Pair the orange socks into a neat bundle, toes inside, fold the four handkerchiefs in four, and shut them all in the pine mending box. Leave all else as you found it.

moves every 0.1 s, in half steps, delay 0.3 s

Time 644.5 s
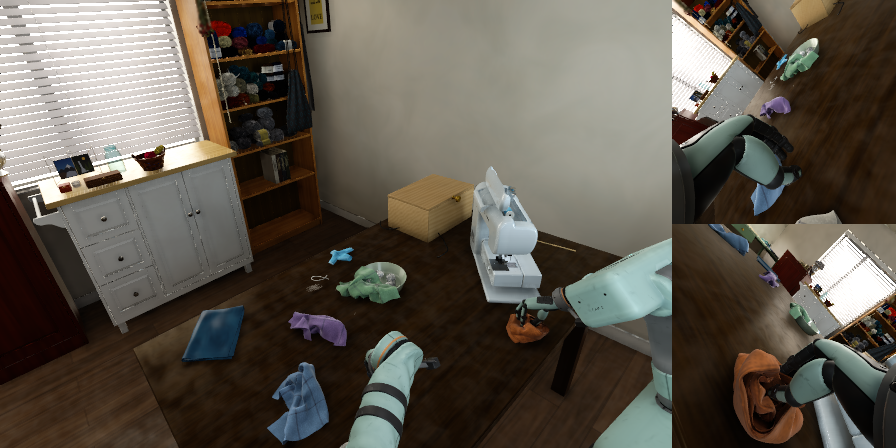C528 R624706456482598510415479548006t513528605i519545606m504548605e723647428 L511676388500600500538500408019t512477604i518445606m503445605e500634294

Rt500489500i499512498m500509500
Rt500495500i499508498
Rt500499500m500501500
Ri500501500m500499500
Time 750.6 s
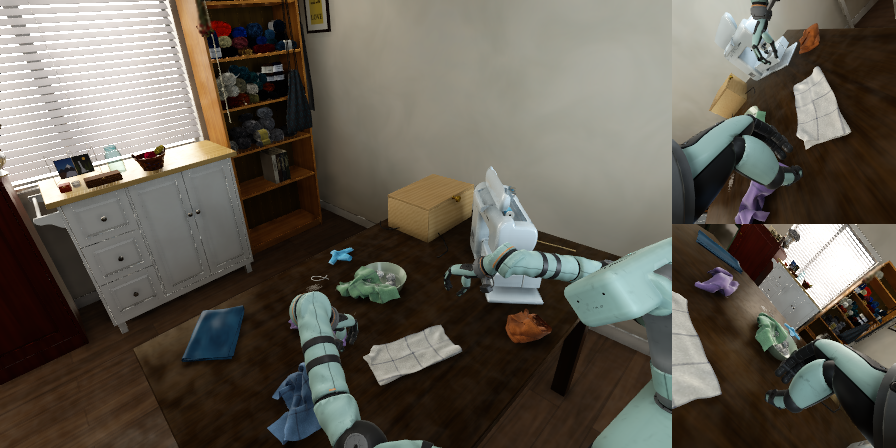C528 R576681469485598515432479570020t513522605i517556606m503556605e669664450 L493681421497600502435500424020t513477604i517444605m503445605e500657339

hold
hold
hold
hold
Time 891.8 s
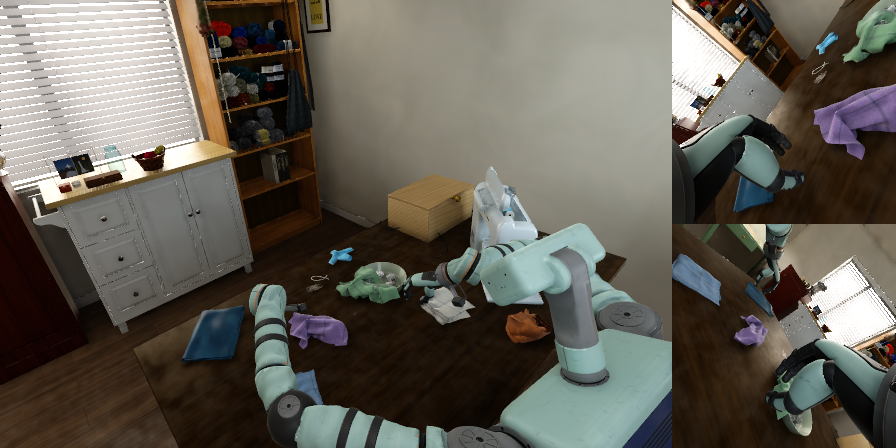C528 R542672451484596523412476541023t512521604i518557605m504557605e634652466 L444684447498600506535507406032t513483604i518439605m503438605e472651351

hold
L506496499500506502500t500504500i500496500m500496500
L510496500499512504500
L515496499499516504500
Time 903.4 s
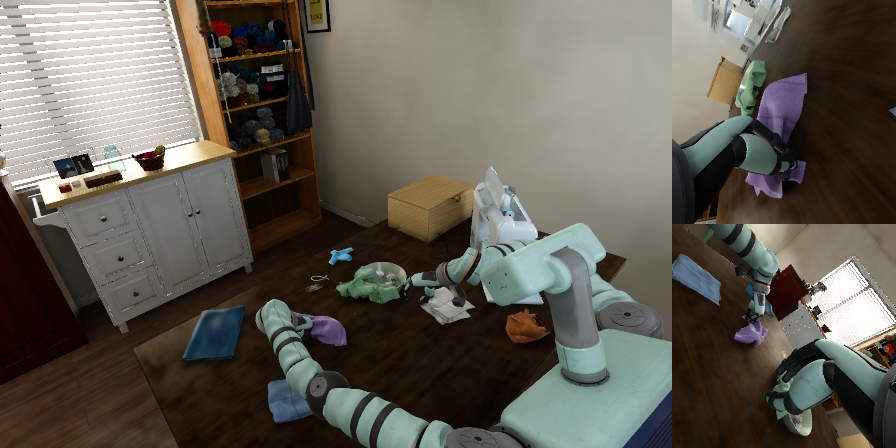C528 R543672451484596523412476541023t512521604i518557605m504557605e634652466 L459711458483597518426500432000t512465605i518460605m503461606e485666374

L505446493500492500500t501493498
L505444493500492500500
L505444495500492498500
L505448495500492498500
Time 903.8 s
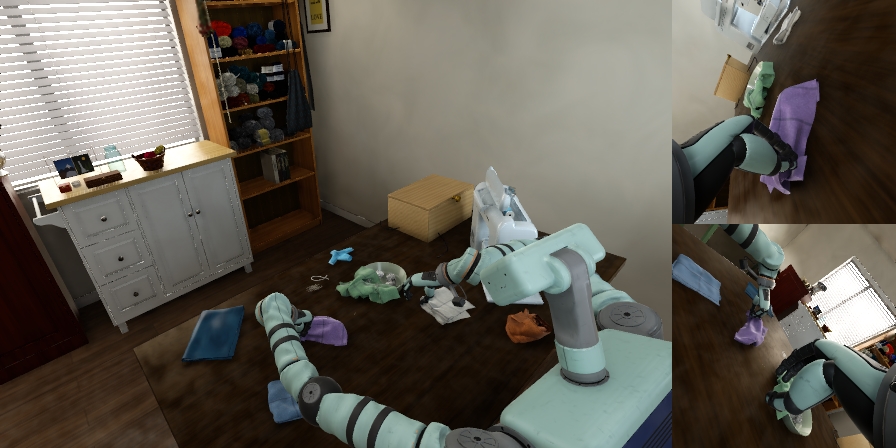C528 R542672451484596523412476541023t512521604i518557605m504557605e634652466 L459702457482597517430500429000t512465605i518459605m502461606e481664369

L507454495500494500500
L505460495500494500500
L503476496
hold
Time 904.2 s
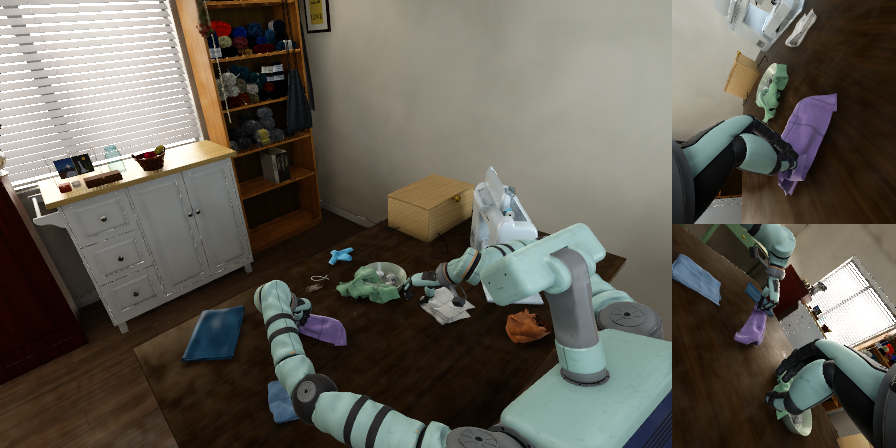C528 R543672451484596523412476541023t512521604i518557605m504557605e634652466 L460691456482597516434500424000t512464605i519459605m503460606e479659367

L502496498
hold
hold
hold
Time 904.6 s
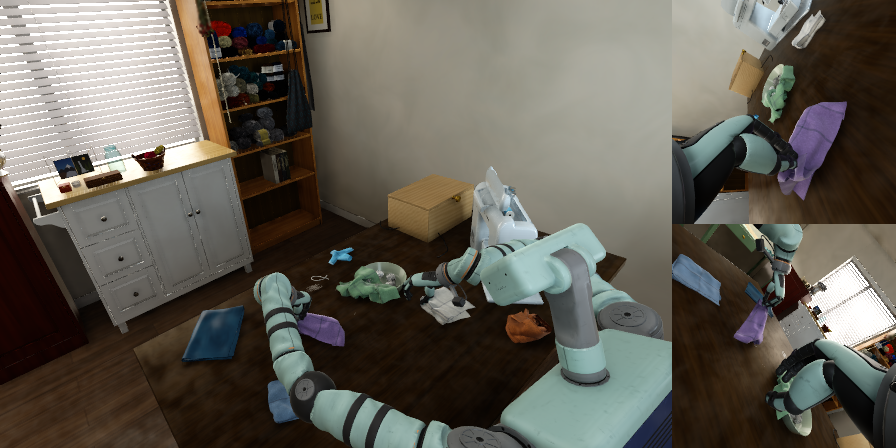C528 R543672451484596523412476541023t512521604i518557605m504557605e634652466 L460686456481597515437500423000t512464605i519459605m503460606e479657366

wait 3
L505480497502496500500
L509460498502490498500
L511450496503488496500
L511450494503488494500
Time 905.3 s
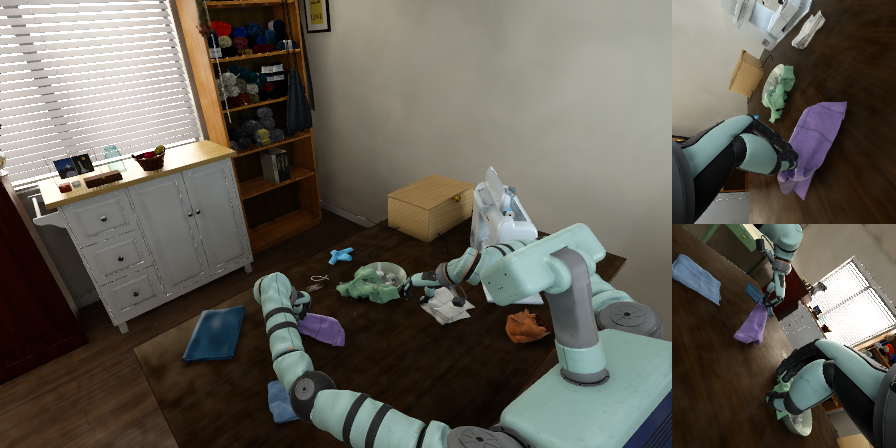C528 R543672451484596523412476541023t512521604i518557605m504557605e634652466 L460686456481597515437500422000t512464605i519459605m503460606e479657366

L513446494505488495500
L515442495505486497500e495472493
L518442493503486496500
L520438492503484494500
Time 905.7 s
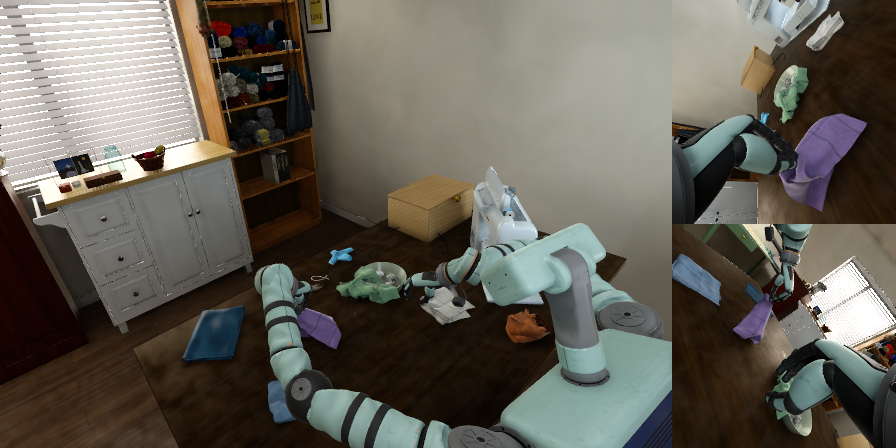C528 R543672451484596523412476541023t512521604i518557605m504557605e634652466 L462675455483597516444504417000t512464605i519459605m503460606e477654364

L522438492505484495500
L522436490505484495500
L525434488503484493500t501492497i498506498m501504498
L527434489503484493500t501491497i498507498m501505498
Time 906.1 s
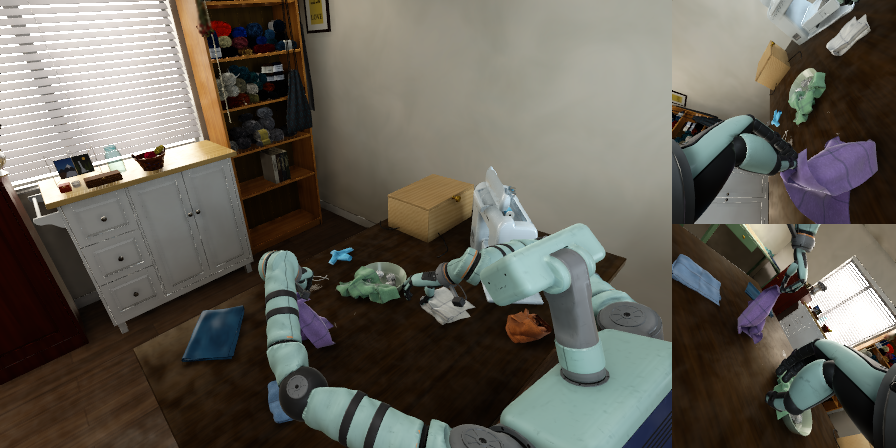C528 R543672451484596523412476541023t512521604i518557605m504557605e634652466 L466663454484597517455508411000t512464605i519459605m503460606e476647361

L529432487503482493500t501490496i499508497
L533432486504484491500t501489496m500505497
L534438484504484491500t501487495i499509496m500505497
L534444484502484490500
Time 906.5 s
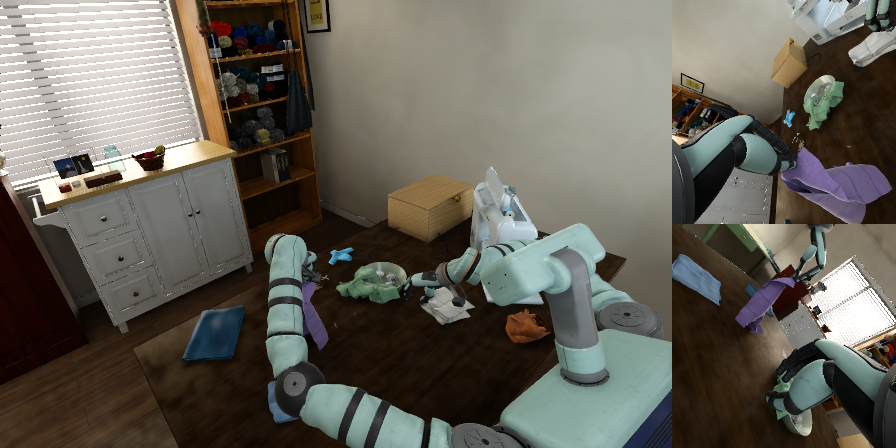C528 R543672451484596523412476541023t512521604i518557605m504557605e634652466 L471649452487597518467513406000t512464605i518458605m503461606e475641358

L536452483502484490500
L536460483504484491500
L534468480504484491500
L535472478504484491500
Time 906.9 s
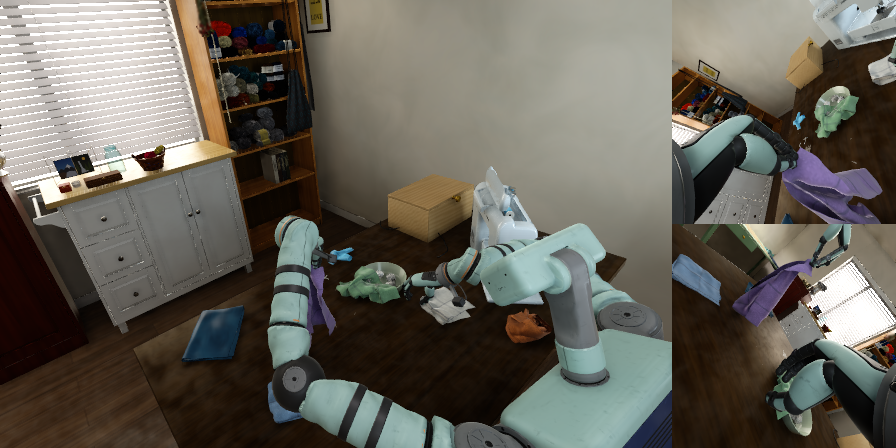C528 R543672451484596523412476541023t512521604i518557605m504557605e634652466 L478636449492598519480517403000t512464604i519460605m502461606e476634356

L535476478503486493500
L535480478503486493500
L532486480503488493500
L530490481503490493500
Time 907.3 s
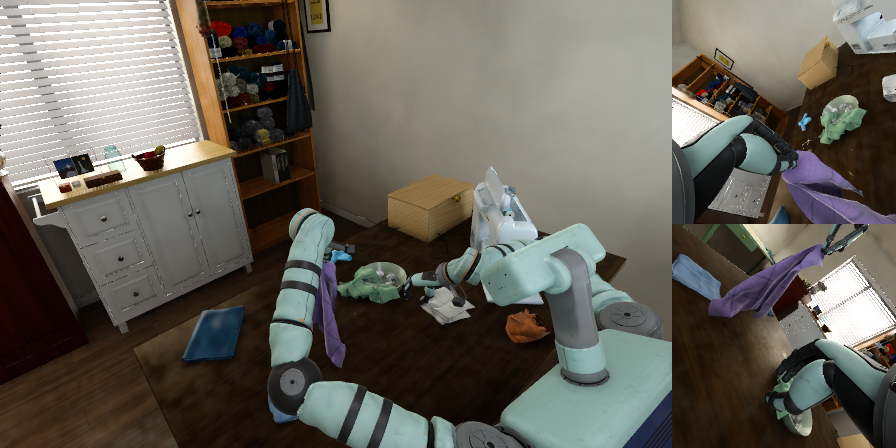C528 R543672451484596523412476541023t512521604i518557605m504557605e634652466 L486630445496598521494521402000t512464604i519460605m502461606e475630352

L519492487501494496500
hold
Lt502490496i498507497
Lt501493498i498505498m501503498
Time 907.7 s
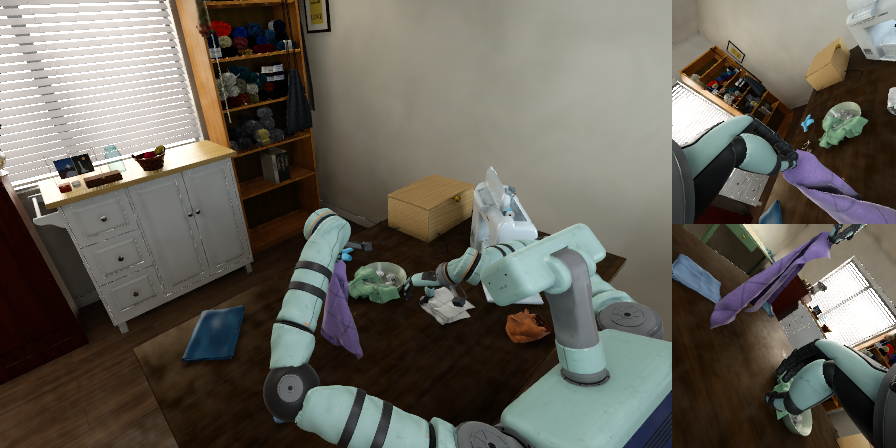C528 R543672451484596523412476541023t512521604i518557605m504557605e634652466 L492627441499597523504523403000t512463604i519459605m502461606e474628348

Lt501494498i499504498
hold
hold
hold
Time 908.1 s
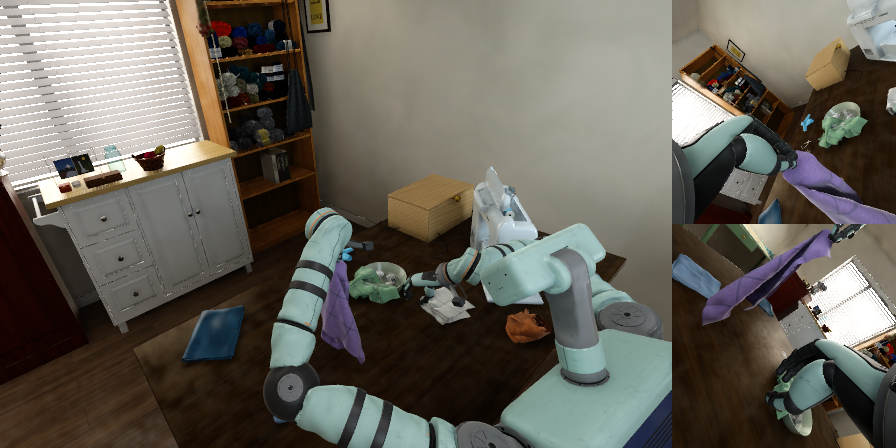C528 R542672451484596523412476541023t512521604i518557605m504557605e634652466 L492627441499597523504523403000t512464604i518458605m502461606e475628348

hold
hold
hold
hold
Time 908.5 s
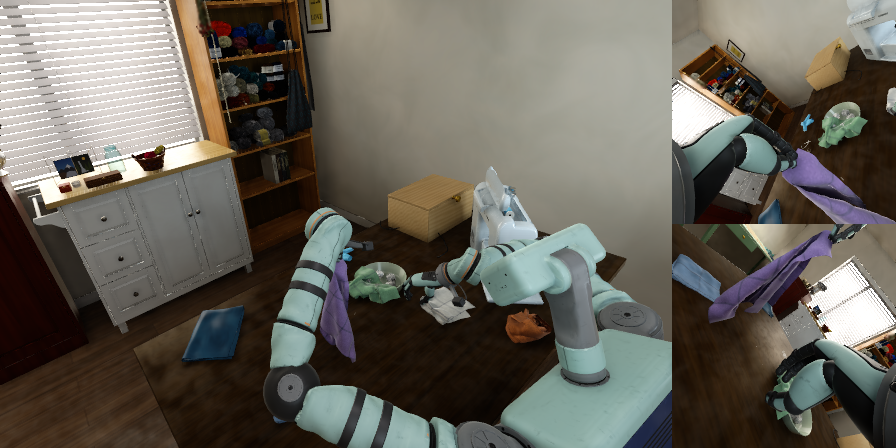C528 R543672451484596523412476541023t512521604i518557605m504557605e634652466 L492627441499597523504523403000t512463604i518458605m502461606e475628348

hold
hold
hold
hold
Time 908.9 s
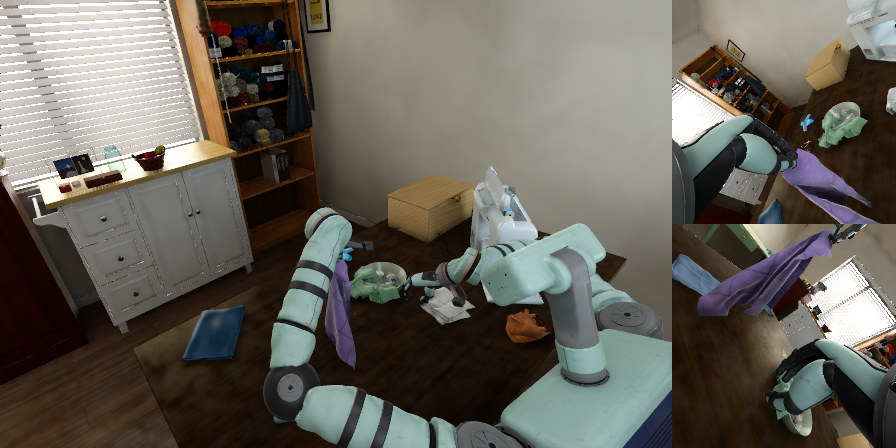C528 R543672451484596523412476541023t512521604i518557605m504557605e634652466 L492627441499597523504523403000t512463604i518458605m502461606e475628348

hold
hold
hold
hold
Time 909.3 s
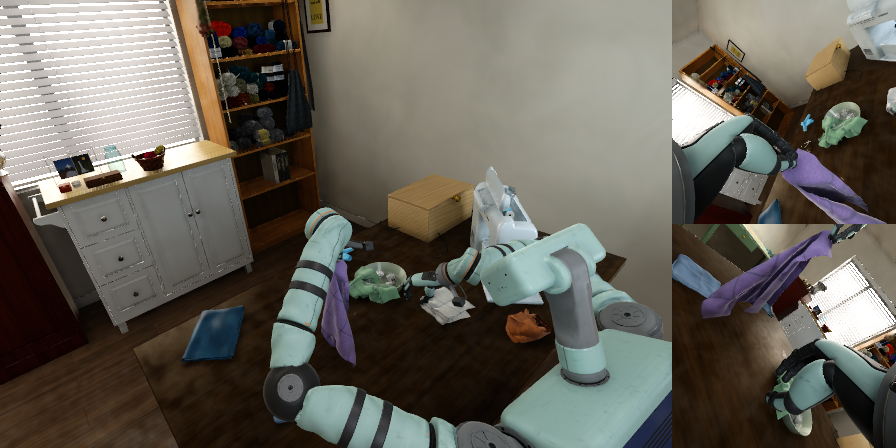C528 R543672451484596523412476541023t512521604i518557605m504557605e634652466 L492627441499597523504523403000t512463604i518458605m502461606e475628348

hold
hold
hold
hold
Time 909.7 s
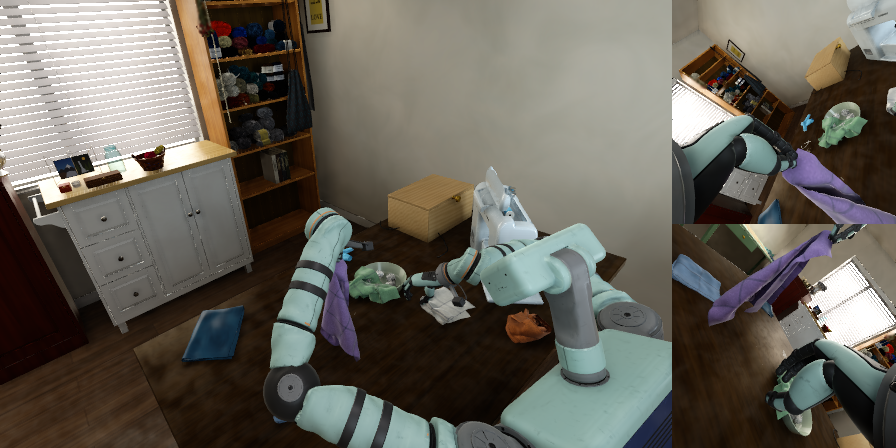C528 R543672451484596523412476541023t512521604i518557605m504557605e634652466 L492627441499597523504523403000t512463604i518458605m502461606e475628348

hold
hold
hold
hold
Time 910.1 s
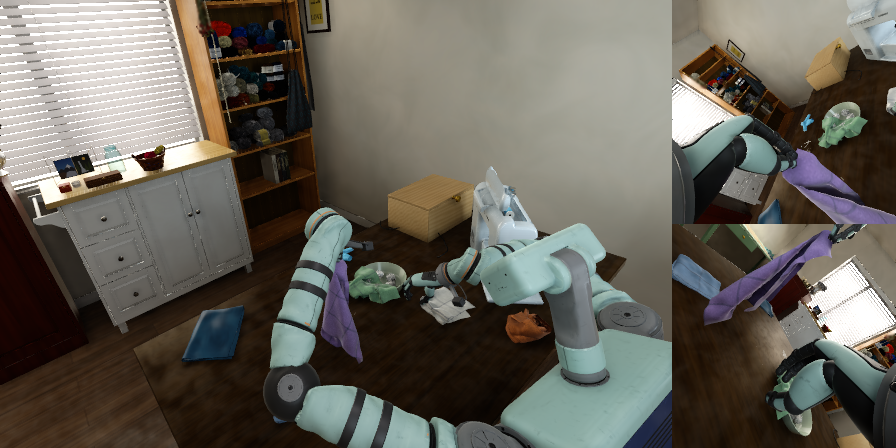C528 R543672451484596523412476541023t512521604i518557605m504557605e634652466 L492627441499597523504523403000t512463604i518458605m502461606e475628348

hold
hold
hold
hold
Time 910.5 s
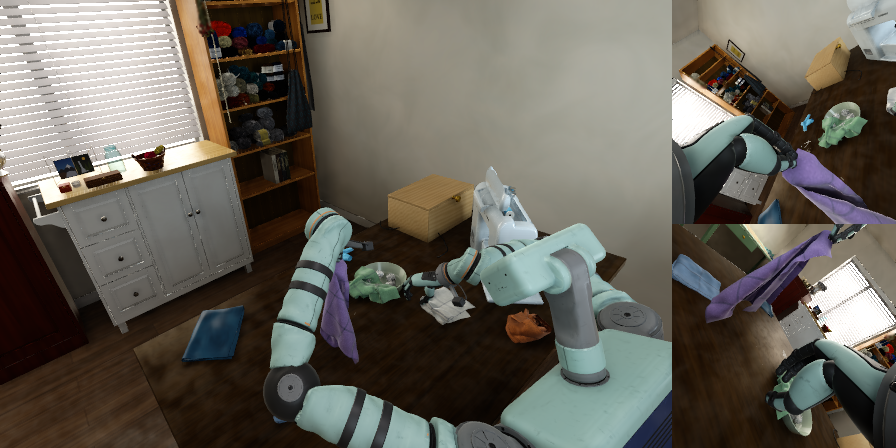C528 R543672451484596523412476541023t512521604i518557605m504557605e634652466 L492627441499597523504523403000t512463604i518458605m502461606e475628348

hold
hold
hold
hold
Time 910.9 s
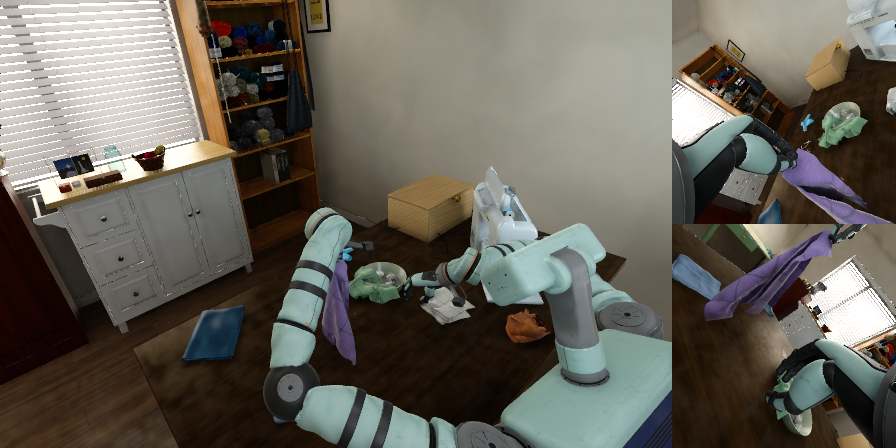C528 R543672451484596523412476541023t512521604i518557605m504557605e634652466 L492627441499597523504523403000t512463604i518458605m502461606e475628348

hold
hold
hold
hold
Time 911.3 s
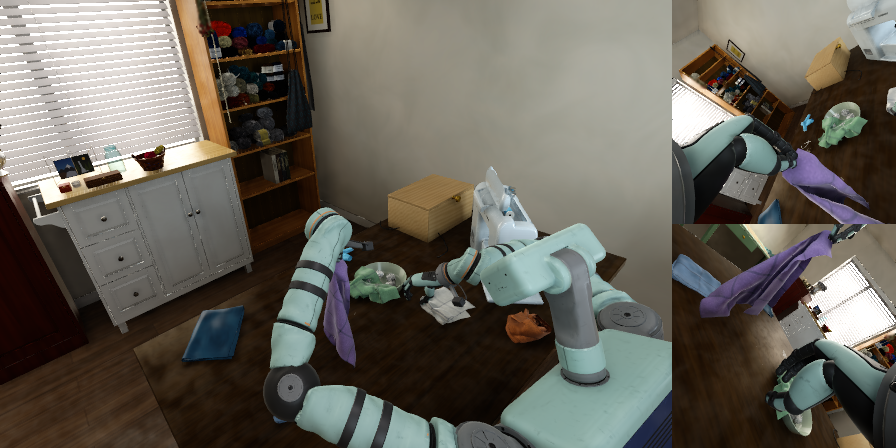C528 R543672451484596523412476541023t512521604i518557605m504557605e634652466 L492627441499597523504523403000t512463604i518458605m502461606e475628348

hold
hold
hold
hold
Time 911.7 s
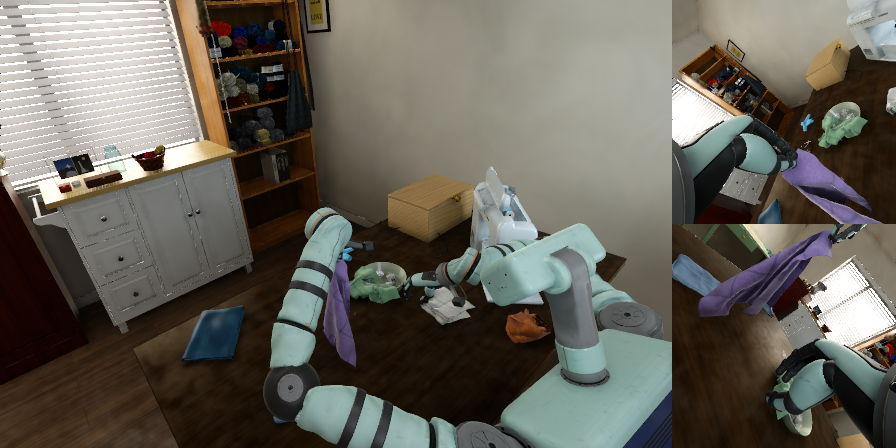C528 R543672451484596523412476541023t512521604i518557605m504557605e634652466 L492627441499597523504523403000t512463604i518458605m502461606e475628348

hold
hold
hold
hold
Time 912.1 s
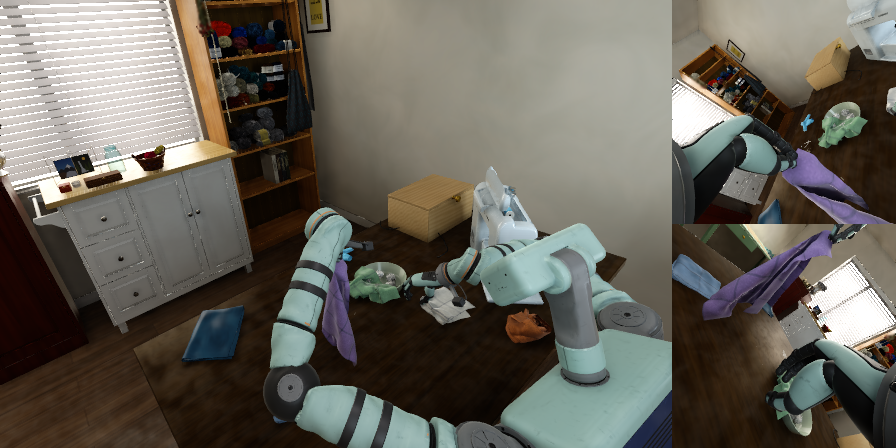C528 R543672451484596523412476541023t512521604i518557605m504557605e634652466 L492627441499597523504523403000t512463604i518458605m502461606e475628348

hold
hold
hold
hold
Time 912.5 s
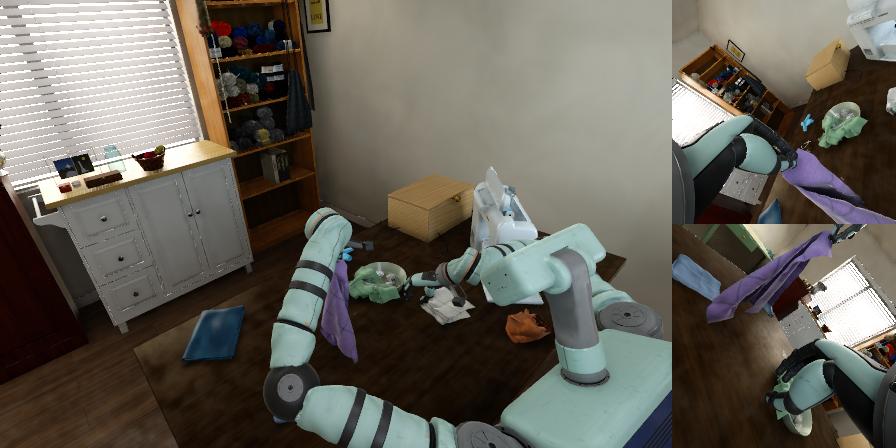C528 R543672451484596523412476541023t512521604i518557605m504557605e634652466 L492627441499597523504523403000t512463604i518458605m502461606e475628348

hold
hold
hold
hold
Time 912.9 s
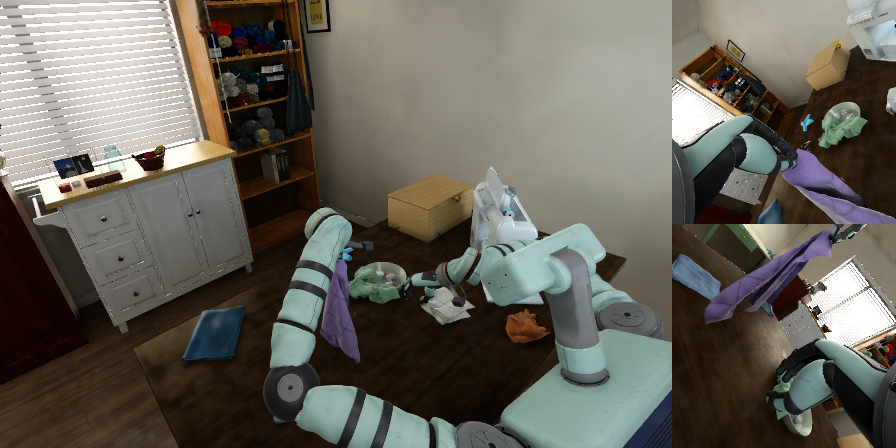C528 R543672451484596523412476541023t512521604i518557605m504557605e634652466 L492627441499597523504523403000t512463604i518458605m502461606e475628348

hold
L506500501
L509504504
L513506505
L515508507
L515510507
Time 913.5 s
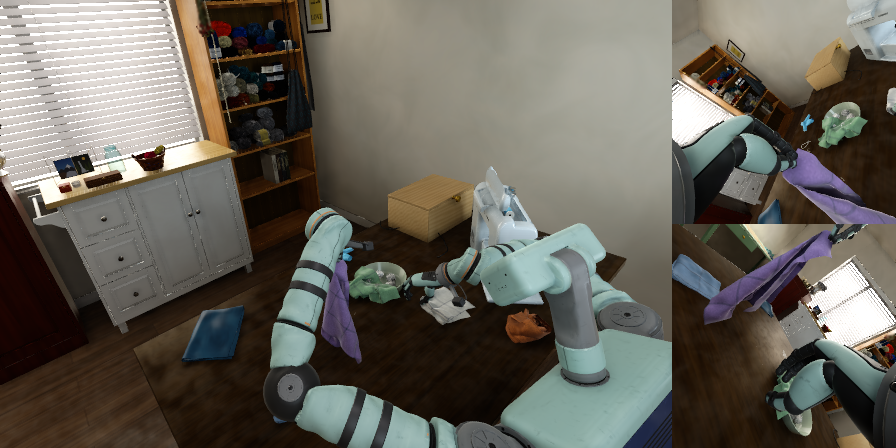C528 R543672451484596523412476541023t512521604i518557605m504557605e634652466 L493628441499597523504523403000t512463604i518458605m502461606e475628348

L515510507
L513508507
L513510505
L515510505
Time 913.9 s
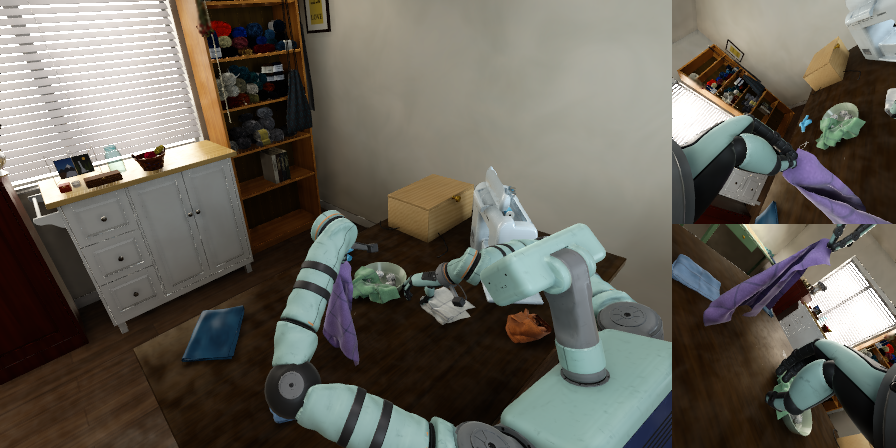C528 R543672451484596523412476541023t512521604i518557605m504557605e634652466 L495630443499597522504523403000t512463604i518458605m502461606e475629349

L515508507
L511506506
L509506504
hold
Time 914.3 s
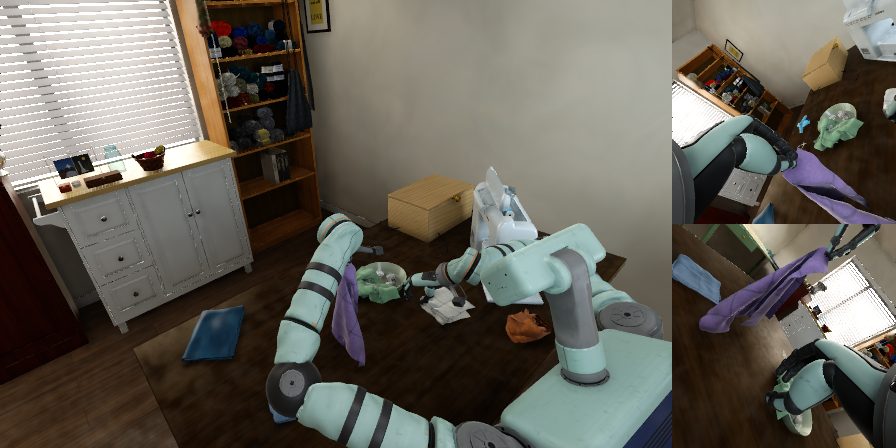C528 R543672451484596523412476541023t512521604i518557605m504557605e634652466 L498633444499597523504523403000t512463604i518458605m502461606e475630351

hold
L502496498
hold
hold
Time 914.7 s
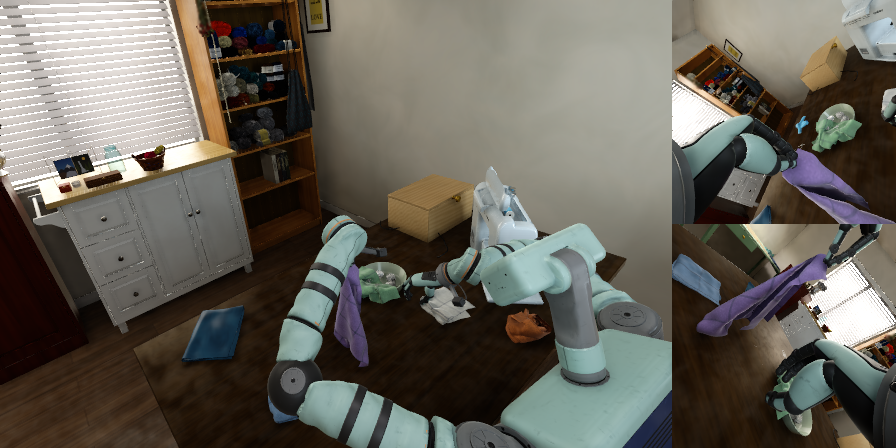C528 R543672451484596523412476541023t512521604i518557605m504557605e634652466 L500635445499597522504523403000t512463604i518458605m502461606e475630352

hold
hold
hold
hold
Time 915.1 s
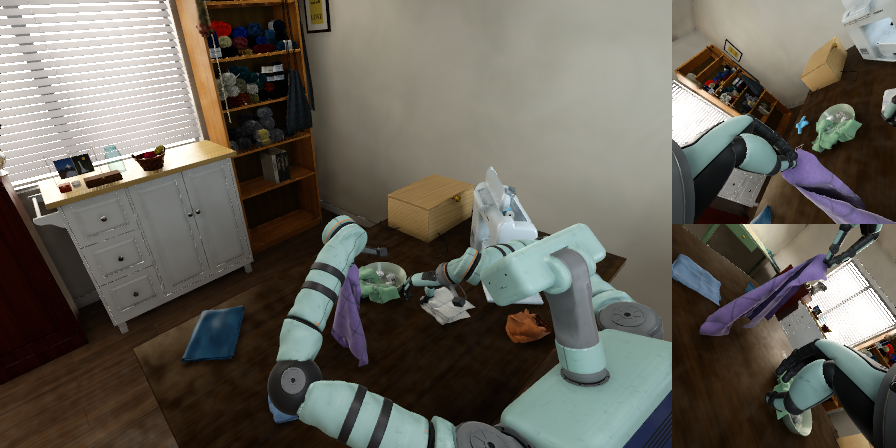C528 R543672451484596523412476541023t512521604i518557605m504557605e634652466 L500635445499597523504523403000t512463604i518458605m502461606e475630352

hold
hold
hold
hold
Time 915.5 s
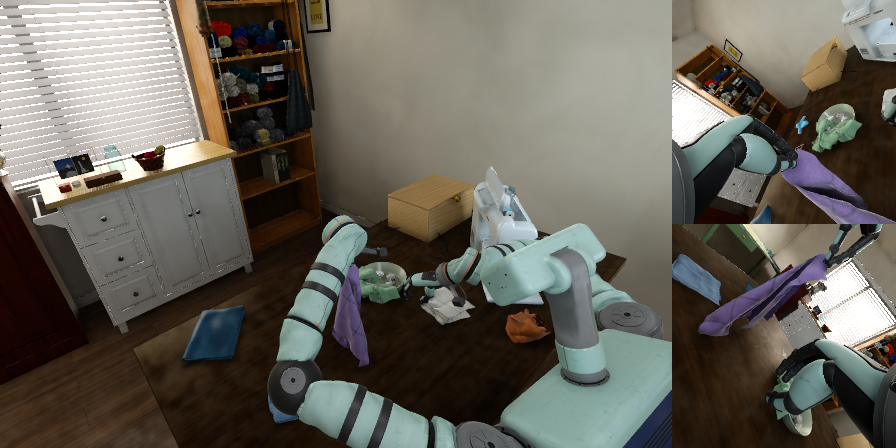C528 R543672451484596523412476541023t512521604i518557605m504557605e634652466 L500635445499597523504523403000t512463604i518458605m502461606e475630352

hold
hold
hold
hold
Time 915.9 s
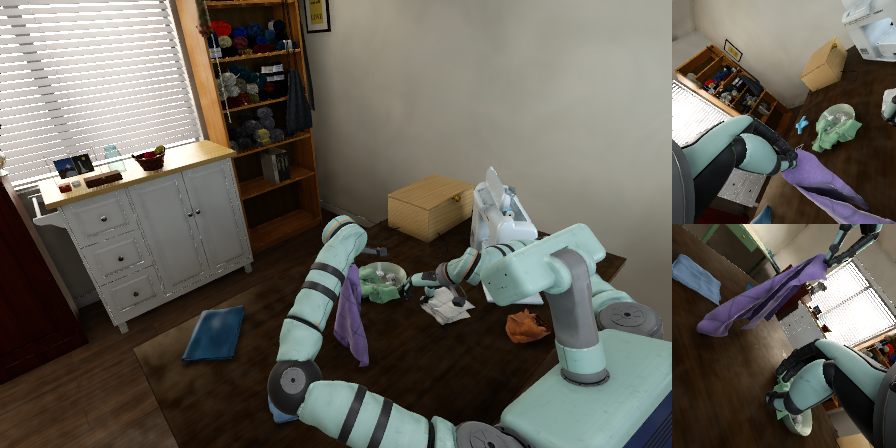C528 R543672451484596523412476541023t512521604i518557605m504557605e634652466 L500635445499597523504523403000t512463604i518458605m502461606e475630352

hold
hold
hold
hold
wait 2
